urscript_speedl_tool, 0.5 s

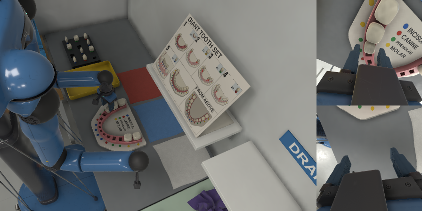R -2 1114 466, -12 93 34, 94 0 33, 94. L -146 1170 811, 1 100 0, 76 0 -65, 42. Base. Camera 1252, 9 81 58, 99 -10 0

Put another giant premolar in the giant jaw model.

speedl(in_tool([0.000, 0.000, 0.000, 0.00, 0.00, 0.00]), a=5) # right
rq_move(0) # right
speedl(in_tool([0.124, -0.138, -0.029, 0.00, 0.00, -0.43]), a=5) # left
rq_move(140) # left
set_base([0.000, 0.000, 0.000])
